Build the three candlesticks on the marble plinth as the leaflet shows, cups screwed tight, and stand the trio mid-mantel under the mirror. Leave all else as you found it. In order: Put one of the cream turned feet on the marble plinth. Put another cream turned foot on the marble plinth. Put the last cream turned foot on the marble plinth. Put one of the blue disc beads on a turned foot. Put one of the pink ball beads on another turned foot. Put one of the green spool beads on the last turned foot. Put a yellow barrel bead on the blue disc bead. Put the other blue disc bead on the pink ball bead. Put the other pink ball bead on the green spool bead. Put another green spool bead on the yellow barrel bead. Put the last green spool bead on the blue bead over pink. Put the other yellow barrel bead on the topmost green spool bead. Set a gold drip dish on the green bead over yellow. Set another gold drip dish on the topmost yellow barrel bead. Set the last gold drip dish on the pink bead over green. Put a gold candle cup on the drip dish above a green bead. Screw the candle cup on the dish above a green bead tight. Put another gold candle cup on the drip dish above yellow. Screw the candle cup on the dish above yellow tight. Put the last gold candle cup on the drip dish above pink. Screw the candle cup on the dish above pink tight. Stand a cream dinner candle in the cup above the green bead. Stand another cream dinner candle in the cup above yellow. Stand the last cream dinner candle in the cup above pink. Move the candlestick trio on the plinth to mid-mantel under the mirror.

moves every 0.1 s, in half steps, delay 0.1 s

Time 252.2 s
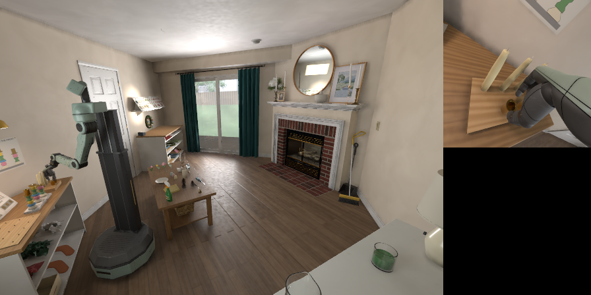C517 R066695669500600500402500518027t519524648i520588650m508552590r486549580e176643636

hold
hold
R500500500
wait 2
R500506500
R500514500
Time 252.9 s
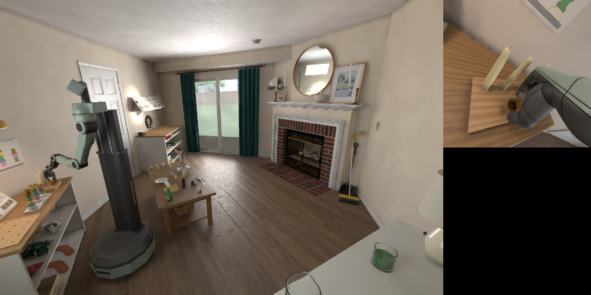C517 R066696668500600500402500518027t519524648i520588650m508552590r486549580e176643635

R500522500
R501524498
R501520498
R500514500
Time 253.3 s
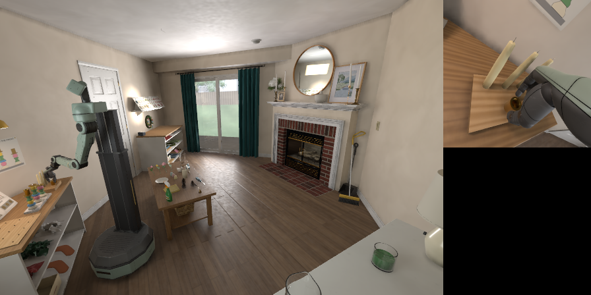C517 R066700668500600500402500518027t519524648i520588650m508552590r486549580e176643635

hold
R502502501
Rt500501501i500498500
Rt500504501i500495500
